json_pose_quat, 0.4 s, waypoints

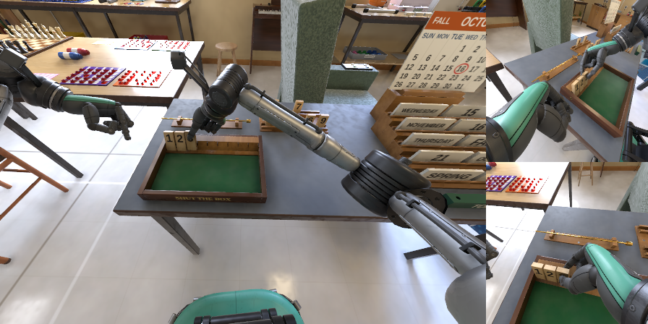R 594 102 66, -14 61 -78, 94 -17 -30, 3, tips 16 35 124, 16 61 126, 7 45 63, -10 43 56, -22 42 51. L 573 272 84, -53 -48 -70, -75 65 13, 0, tips 21 -44 81, 18 -48 125, 6 -43 74, -10 -40 66, -22 -39 60. Base. Head -5 33. Camera 220 -7 386, 63 -7 -77, -8 -100 3
{"right": {"position": [0.594, 0.102, 0.066], "rotation": [0.300, -0.753, -0.570, -0.134], "gripper": 0.003, "thumb": [0.016, 0.035, 0.124], "index": [0.016, 0.061, 0.126], "middle": [0.007, 0.045, 0.063], "ring": [-0.010, 0.043, 0.056], "little": [-0.022, 0.042, 0.051]}, "left": {"position": [0.573, 0.272, 0.084], "rotation": [0.372, 0.408, -0.827, 0.105], "gripper": 0.000, "thumb": [0.021, -0.044, 0.081], "index": [0.018, -0.048, 0.125], "middle": [0.006, -0.043, 0.074], "ring": [-0.010, -0.040, 0.066], "little": [-0.022, -0.039, 0.060]}, "base": [0.000, 0.000, 0.000], "head": [-0.086, 0.574]}

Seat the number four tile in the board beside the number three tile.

{"right": {"position": [0.619, 0.059, 0.098], "rotation": [0.276, -0.749, -0.586, -0.139], "gripper": 0.014, "thumb": [0.016, 0.026, 0.124], "index": [0.015, 0.069, 0.126], "middle": [0.007, 0.043, 0.069], "ring": [-0.010, 0.041, 0.062], "little": [-0.022, 0.040, 0.055]}, "left": {"index": [0.017, -0.048, 0.124]}}
